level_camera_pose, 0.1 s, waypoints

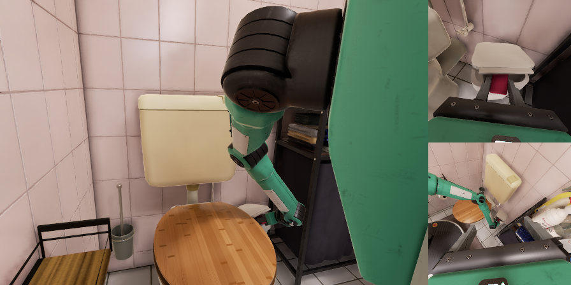R 460 -215 594, -57 67 48, 27 -40 88, 110. L 252 588 925, -38 59 71, 88 0 47, 37. Camera 932, 1 24 97, 100 -4 0
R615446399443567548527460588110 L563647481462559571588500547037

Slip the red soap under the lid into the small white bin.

L557646490462559571588500547028
